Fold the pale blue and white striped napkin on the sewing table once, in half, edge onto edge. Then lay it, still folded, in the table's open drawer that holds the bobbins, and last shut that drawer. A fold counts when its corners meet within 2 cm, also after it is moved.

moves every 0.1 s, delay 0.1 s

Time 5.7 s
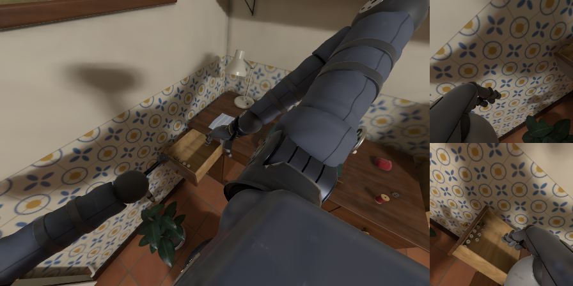C550 R503624345500600500418500558096t515488623i521606624m504606625r487607622l472604602e576516333 L432628301500600500582500442096t515512623i521394624m504394625r487393622l472396602e396575229

hold
R500502500 L500502500
R500507500e500507500 L500507500e500507500
R500513500e500513499 L500513500e500514500
R500519500e500519500 L500519500e500520500
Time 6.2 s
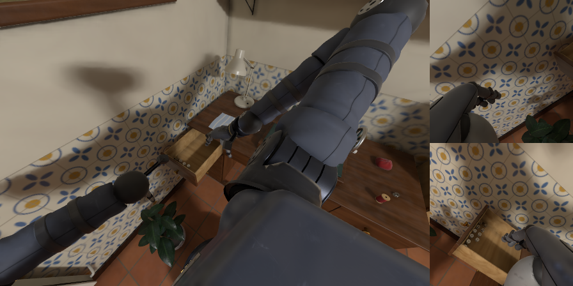C550 R503624345500600500418500558096t515488623i521606624m504606625r487607622l472604602e576515334 L432629301500600500582500442096t515512623i521394624m504394625r487393622l472396602e396574229

R500524500e501525503 L500524500e501522500
R500523500e501524502 L500524500e500521500
R500521500e500522501 L500521500e500521500
R500520499e500521500 L500520499e500521500
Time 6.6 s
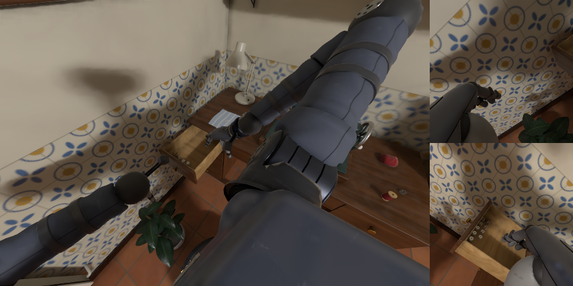C550 R503625345500600500418500558096t515488623i521606624m504606625r487607622l472604602e577518334 L432630301500600500582500442096t515512623i521394624m504394625r487393622l472396602e396576229

R500520499e500520500 L500520499e500520500
R500520500e500520500 L500520500e500520500
R500520500e500520500 L500519500e500520500
R500519500e500519500 L500519500e500520500
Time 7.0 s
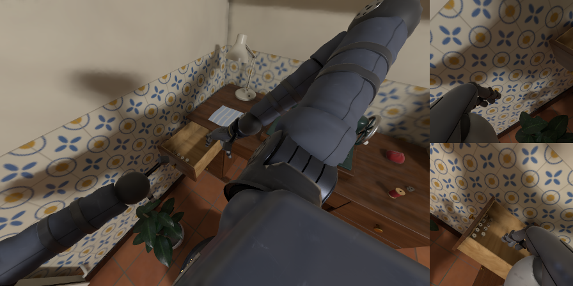C550 R503626345500600500418500558096t515488623i521606624m504606625r487607622l472604602e577517334 L432630301500600500582500442096t515512623i521394624m504394625r487393622l472396602e396575229

R500518500e499518499 L500518500e500518500
R500519500e499519500 L500519499e500519500
R500519499e500519500 L500519499e500520500
R500518500e500518499 L500519500e500519500
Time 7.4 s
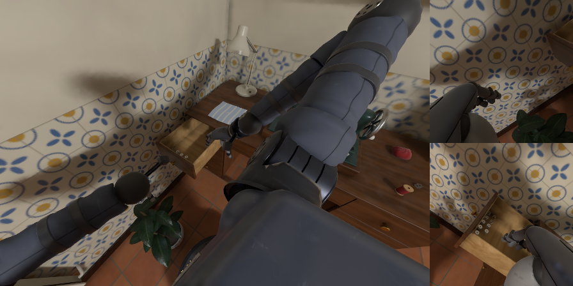C550 R503626345500600500418500558096t515488623i521606624m504606625r487607622l472604602e577518334 L432630301500600500582500442096t515512623i521394624m504394625r487393622l472396602e396576229

R500515500e499514497 L500515500e499517501
R500509500e499508496 L500509500e499511501
Le500504501
hold
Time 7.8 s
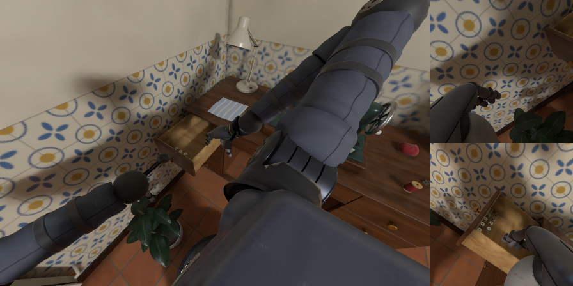C550 R503623345500600500418500558096t515488623i521606624m504606625r487607622l472604602e576515333 L432628301500600500582500442096t515512623i521394624m504394625r487393622l472396602e396575229

hold
hold
L500500500
hold
R498500504501500500500
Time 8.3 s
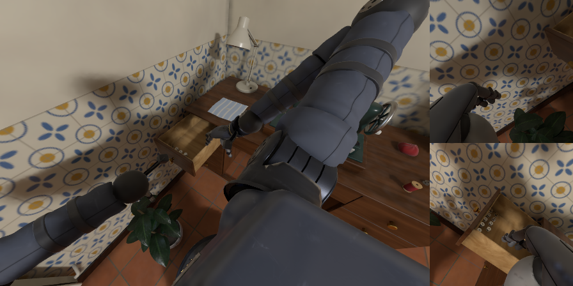C550 R503624345500600500418500558096t515488623i521606624m504606625r487607622l472604602e576515333 L432628301500600500582500442096t515512623i521394624m504394625r487393622l472396602e396575229

R496500512504499499500
R493500521507498499500e499508506
R489499530509497498500e499512508
R485497538511497498500e497514511
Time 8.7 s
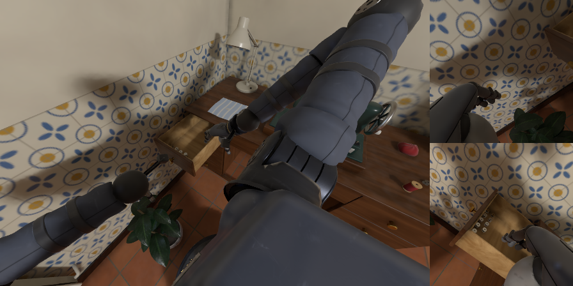C550 R501624350501600505417498556096t515488623i521606624m504606625r487607622l472604602e576517335 L432628301500600500582500442096t515512623i521394624m504394625r487393622l472396602e396575229

R483494544512498497500e497517512
R481491549513499497500e497521513
R480489553514500497500e496524514
R480486557514501496500e496527514
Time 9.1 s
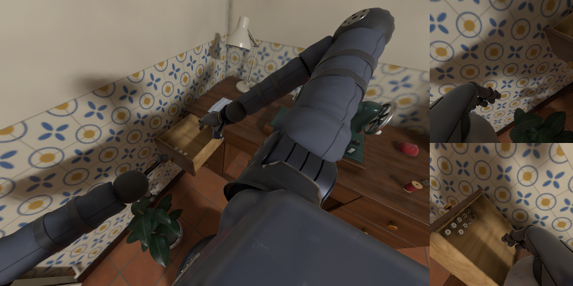C550 R494621370505597523415492553096t515488623i521606624m504606625r487607622l472604602e574524340 L432628301500600500582500442096t515512623i521394624m504394625r487393622l472396602e396575229

R483483558512502495500e495529513
R487481556509504495500e495531512
R493481554506505496500e497533510
R500483550503505496500
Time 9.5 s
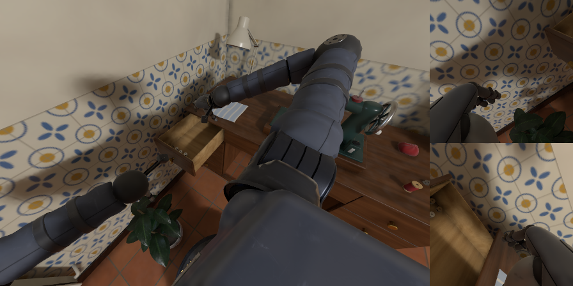C550 R487614395513592538417489554096t515488623i521606624m504606625r487607622l472604602e572536346 L432628301500600500582500442096t515512623i521394624m504394625r487393622l472396602e396575229

R508486546499505497500
R515490540495505498500
R520494534492504499500e499534501 Le500501500
R524499527490502500500e499535499
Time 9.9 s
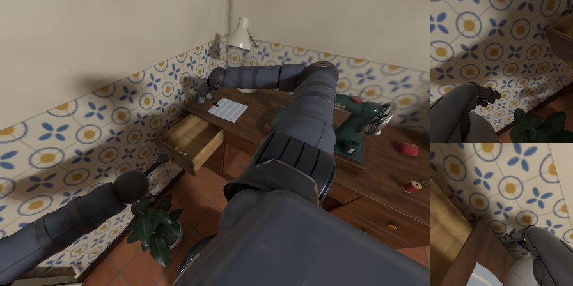C550 R490608415520592535421494561096t515488623i521606624m504606625r487607622l472604602e571552348 L432628301500600500582500442096t515512623i521394624m504394625r487393622l472396602e396575229

R529504521489501502500e501533496
R530506516489499505500e502528495
R530509511489498506500e502528493
R528510507490498507500
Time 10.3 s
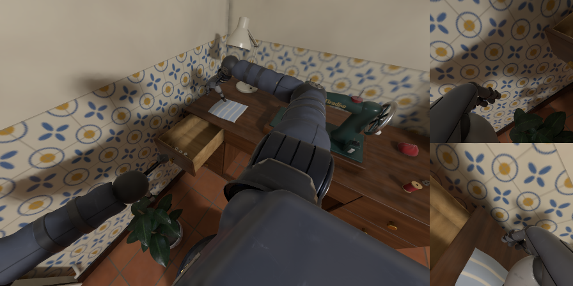C550 R504610425515598516421502562096t515488623i521606624m504606625r487607622l472604602e571569346 L432628301500600500582500442096t515512623i521394624m504394625r487393622l472396602e396575229

R526510504491497508500
R523510501493497507500
R519508500495498507500
R515506500497498506500
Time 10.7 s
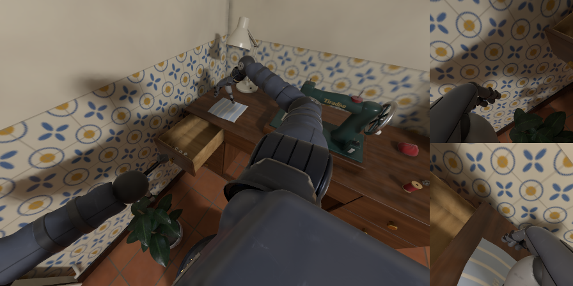C550 R513614426504600505419501559096t515488623i521606624m504606625r487607622l472604602e572575344 L432628301500600500582500442096t515512623i521394624m504394625r487393622l472396602e396575229

R510504500498499503500
R505502499499500501500
hold
hold
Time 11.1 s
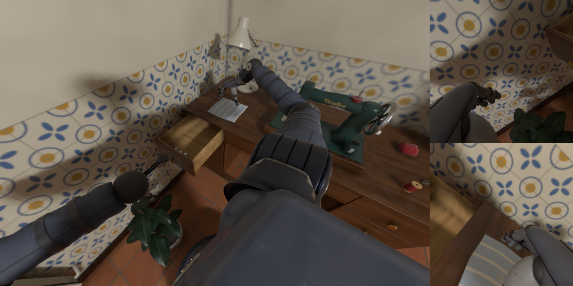C550 R518616426498600501418498558096t515488623i521606624m504606625r487607622l472604602e572579342 L432628301500600500582500442096t515512623i521394624m504394625r487393622l472396602e396575229

hold
R498506502500499500500t500502501i500498501m500498500r500498500l500498501
R495513504t500510501i500490501m500489500r500489500l500492504
R491522507499499499500t500511501i500489501m500488500r500488500l500492504
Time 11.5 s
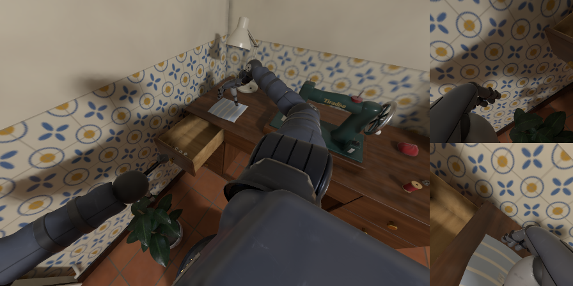C550 R517619426498600501418498557095t515492624i521601625m504602625r488603622l472601604e571579343 L432628301500600500582500442096t515512623i521394624m504394625r487393622l472396602e396575229

R488530509499499498500t500513500i500488500m500488500r500489500
R488532509499499498500t500512500i500489500m500488500r500488500l501494503
R489530508499498499500t500508500i500494500m500493500r500493500l501490503
R492523506t500513500i500494500m500496500r500493500l500491502
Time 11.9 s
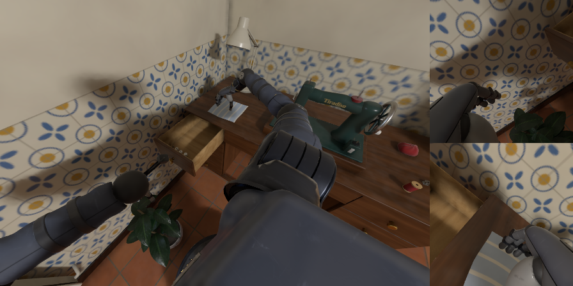C550 R512632430500600499416501555065t515507624i521587626m504587625r488587622l473591608e562583346 L432628301500600500582500442096t515512623i521394624m504394625r487393622l472396602e396575229

R495518503t500504500i500498500m500497500r500497500
R498516501t500510500i500495500m500496500r500497500l500498500
R498515501t502525496i500486499m500491499r500498500
R498514501t500503500i500498500m500498500
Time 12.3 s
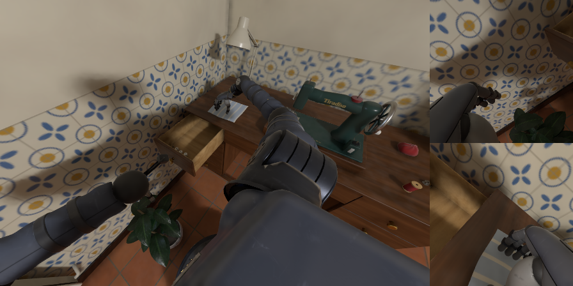C550 R510639431500600499416501555051t515517624i521582626m504583625r488584622l472586609e559586347 L432628301500600500582500442096t515512623i521394624m504394625r487393622l472396602e396575229

R499511501500500499500t499490500i500503500
R499506500
hold
hold
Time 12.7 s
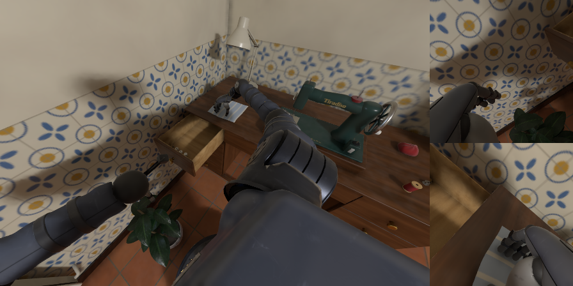C550 R510643431501600499416502555053t515513624i521582625m504582625r488583622l473585609e556588347 L432628301500600500582500442096t515512623i521394624m504394625r487393622l472396602e396575229

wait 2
R500500500
R500502500
R500504499
R500504499
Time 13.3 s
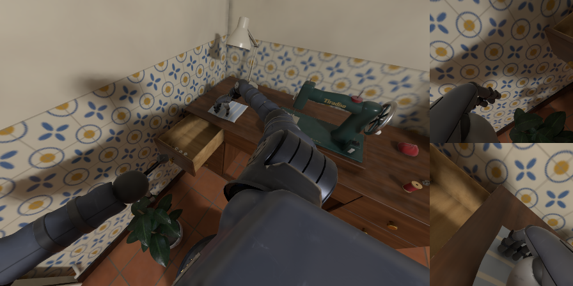C550 R510643431501600499416502555055t514512624i521582625m504582625r488583622l473585609e556588347 L432628301500600500582500442096t515512623i521394624m504394625r487393622l472396602e396575229

R500504500
R500506500500500500500
hold
R501506499
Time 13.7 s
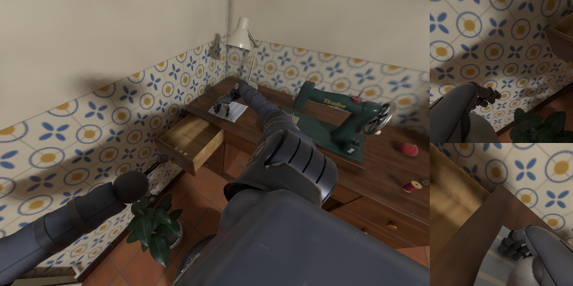C550 R510644432500600500416500555054t514512624i521581625m504582625r488583622l473585609e556589347 L432628301500600500582500442096t515512623i521394624m504394625r487393622l472396602e396575230

hold
Ri500501500
Ri500501500m500501500
Rt501505500i500496500m500496500r500496500l500496500
Rt501513500i500488500m500489500r500488500l500488500
R500507499m500488500r500488500l500488500
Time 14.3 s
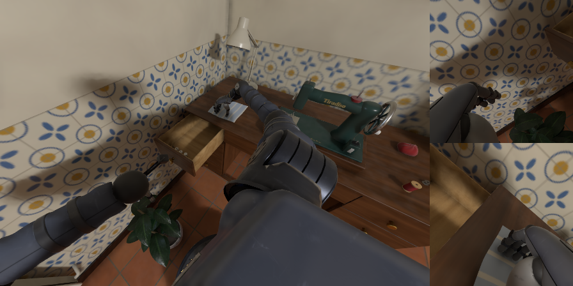C550 R510644432500600500416500555054t515513624i521581625m504581625r488582622l473584609e556589347 L432628301500600500582500442096t515512623i521394624m504394625r487393622l472396602e396575230

R501507499t500511500i500488500m500488500r500488500l500489500
Rt500509500i500488500m500488500r500488500l500488500
R501508499t500509500i500489500m500495500r500494500l500495500
Rt500503500i500495500m500495500r500495500l500495500
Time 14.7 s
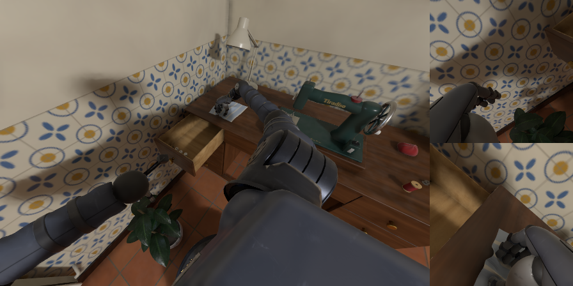C550 R510644432500600500416500555022t515527624i521566625m504564625r488564622l472566609e556589347 L432628301500600500582500442096t515512623i521394624m504394625r487393622l472396602e396575230

Rt500503500i500496500
Rt500503500
Rt501506498i500496499m500499499r500495500l500495500
Rt501514496i500492498m500496499r500494500l500494500
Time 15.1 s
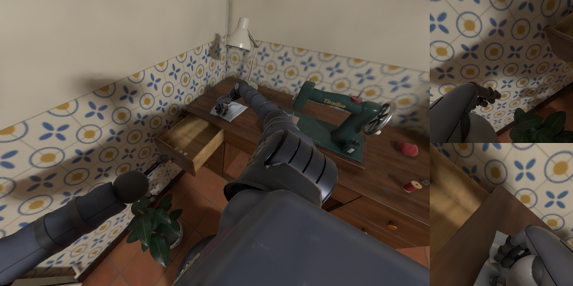C550 R510644432500600500416500555015t515531624i521561625m504561625r488561622l472563609e556589347 L432628301500600500582500442096t515512623i521394624m504394625r487393622l472396602e396575230

R501507499t502519493i499489496m500495498
Rt501514495i499492498
hold
Rt501509497
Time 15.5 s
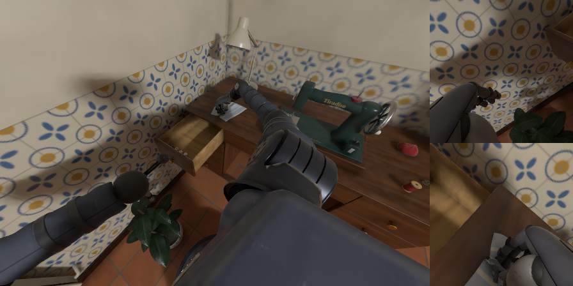C550 R510644432500600500416500555001t516540622i521556624m504557624r488555622l472558609e556589347 L432628301500600500582500442096t515512623i521394624m504394625r487393622l472396602e396575230

Rt500508498i500495499m500498500r500499500l500499500
Rt500504499i500497499r500498500l500498500
Rt500502500i500498500m500499501
Rt499500500i500499500l501498500
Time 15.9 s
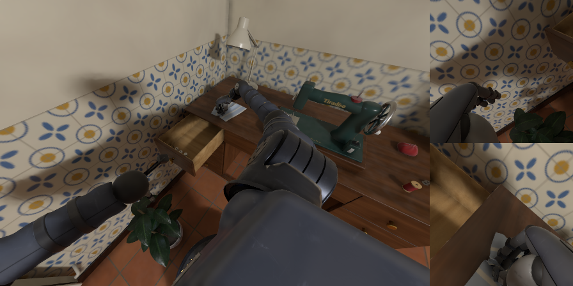C550 R510644432500600500416500555001t516540622i521556624m504557624r488554622l472556609e556589347 L432628301500600500582500442096t515512623i521394624m504394625r487393622l472396602e396575230

Rt499499501
Rr500499500
Rt500505499i500497500m500499500
R502507499t501512496i500493498m500497499r500499500l500499500
Rt502516494i500491497m500495498r500499500
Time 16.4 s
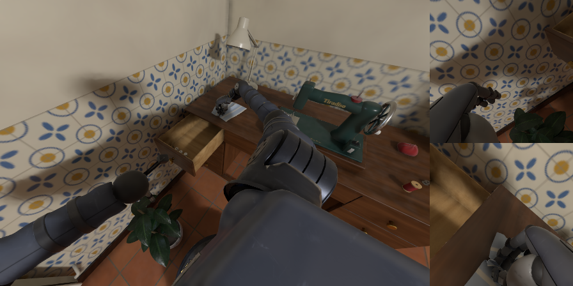C550 R510644432500600500416500555001t516539623i521555625m504556625r488553622l473554609e556589347 L432628301500600500582500442096t515512623i521394624m504394625r487393622l472396602e396575230

Rr500498500l500499500
R501508498i499491497l500499500
hold
hold
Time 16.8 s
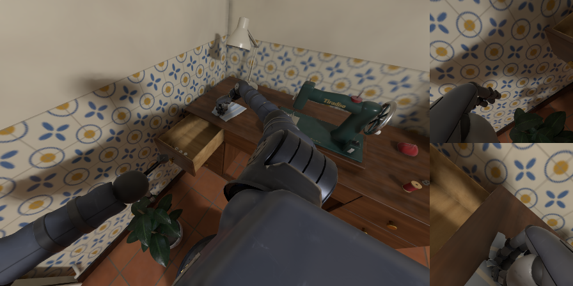C550 R510644432500600500416500555001t516539623i521555625m504555624r488551622l473553609e556589347 L432628301500600500582500442096t515512623i521394624m504394625r487393622l472396602e396575230

Rt501516494i500490497m501496499
R500501501500500500500l500499500
R500499500498500501500
R501496498495500502500t501517493i499490496m500495498r500499500l500499500
R500486497492500505500l500499500
R499473497489500508500
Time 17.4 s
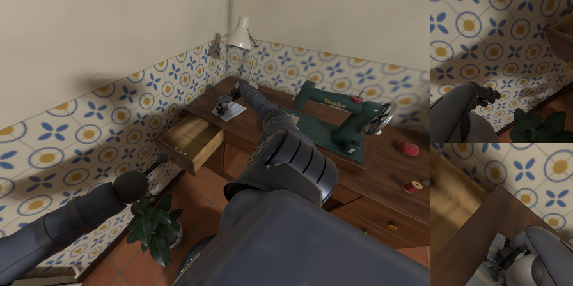C550 R510643431498600497416501555000t516539624i522555625m505554625r488550622l472552609e555588347 L432628301500600500582500442096t515512623i521394624m504394625r487393622l472396602e396575229

R497467494486500509500
R495467491485500510500
R492469488484500510500
R490470485484499511500
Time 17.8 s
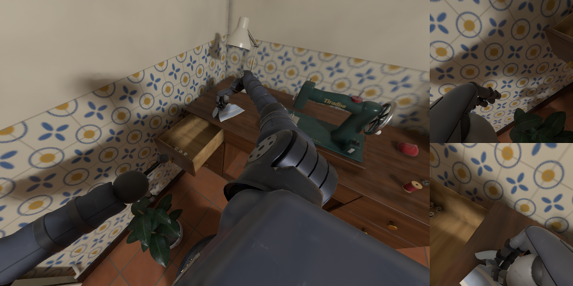C550 R507629427483595475416500555000t516539624i521555625m504554625r488550622l472551609e550582352 L432628301500600500582500442096t515512623i521394624m504394625r487393622l472396602e396575229

R488470482485499511500
R487469479486500512500
R486469477487500512500
R486469476488499513500
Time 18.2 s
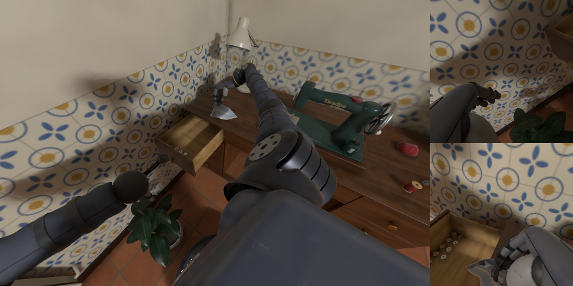C550 R502615418468583455416497555000t516539624i521555625m504554625r488550622l472551609e551582351 L432628301500600500582500442096t515512623i521394624m504394625r487393622l472396602e396575229

R486471477487499513500
R487474479487499513500
R489477482487499514500
R492479484487500514500
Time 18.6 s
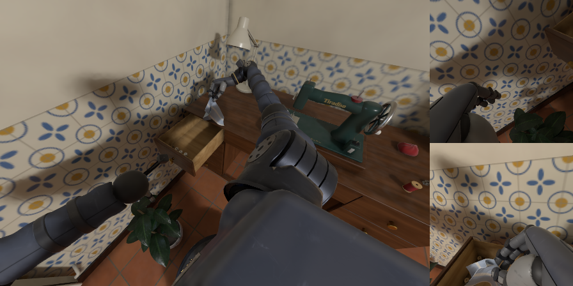C550 R496603409456568442416492554000t516539624i521555625m504554625r488550622l472551609e553585350 L432628301500600500582500442096t515512623i521394624m504394625r487393622l472396602e396575229

R500483488489505512500e513512489
R511487493492511508500
R520490498496515505500
R524493501499518502500
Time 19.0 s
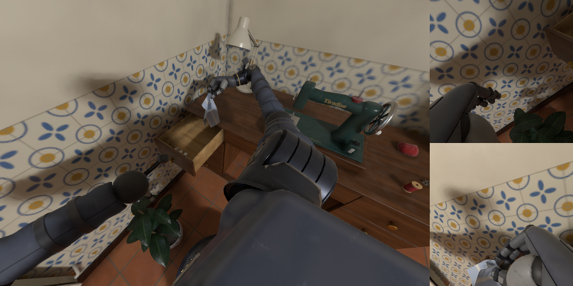C550 R496595404438549438425487565000t516539623i521555625m504554625r488550622l472551609e562592342 L432628301500600500582500442096t515512623i521394624m504394625r487393622l472396602e396575229

R525496503500519500500i499489496
R525497504500518500500
R525498504500518500500
R525500504500518500500t501518493r500499500
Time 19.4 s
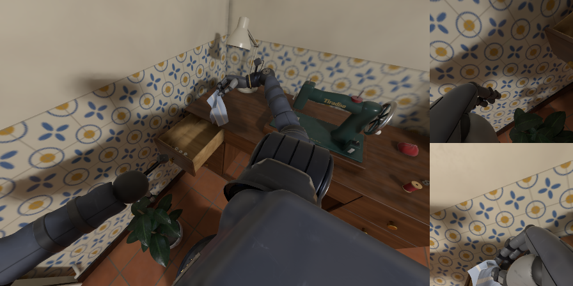C550 R505593406425548455443486581000t516539623i521555625m504554625r488550622l472551609e569597334 L432628301500600500582500442096t515512623i521394624m504394625r487393622l472396602e396575229

R524501503500519500500m500495498
R524501503500519500500
R523501503500518500500
R522502503500516501500
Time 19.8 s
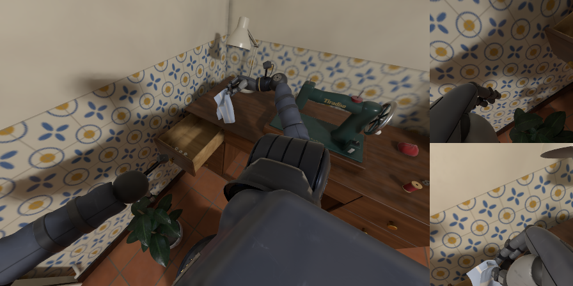C550 R516593409415549479469486594000t516540624i521555626m504554625r488549622l472551609e575603323 L432628301500600500582500442096t515512623i521394624m504394625r487393622l472396602e396575229

R518502503500513501500l500499500
R512501502500510500500
R506500501
R502500500500502500500
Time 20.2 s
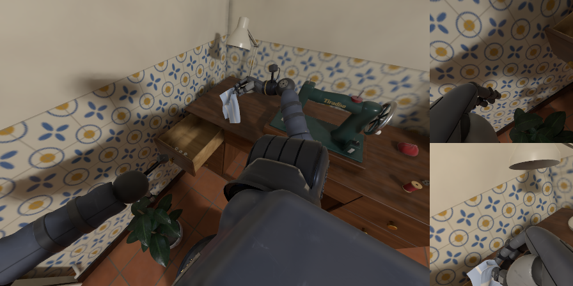C550 R524594411412548497489486598000t515540623i521555626m504554625r488549622l472550609e577607315 L432628301500600500582500442096t515512623i521394624m504394625r487393622l472396602e396575229

hold
hold
hold
hold
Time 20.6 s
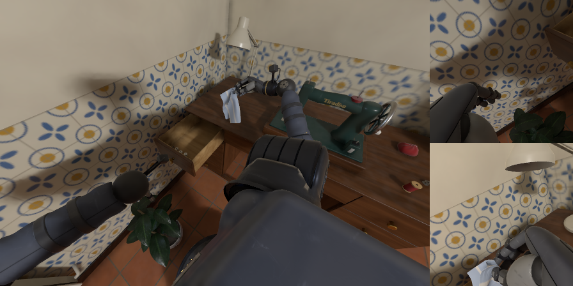C550 R524594411412548498490486599000t515540623i521555626m504554625r488549622l472550609e577607315 L432628301500600500582500442096t515512623i521394624m504394625r487393622l472396602e396575229

hold
hold
hold
R500501500
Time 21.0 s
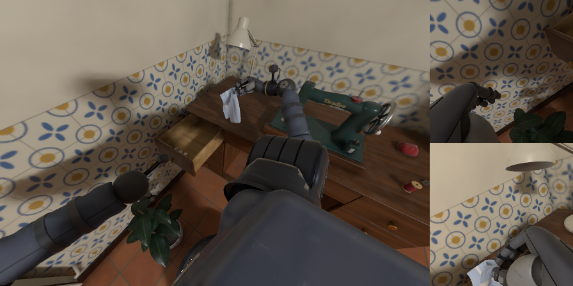C550 R524594411412548498490486599000t515540623i521555626m504554625r488549622l472550609e577607315 L432628301500600500582500442096t515512623i521394624m504394625r487393622l472396602e396575229

R499507501
R497515503
R495524504
R494530506
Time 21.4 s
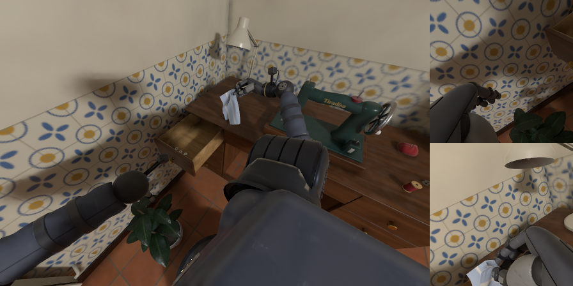C550 R523598412412548498490486599000t515540623i521555626m504554625r488549622l472550609e575609315 L432628301500600500582500442096t515512623i521394624m504394625r487393622l472396602e396575229

R490530511
R486527515500500499500
R483524518500500498500e490499514
R482522520
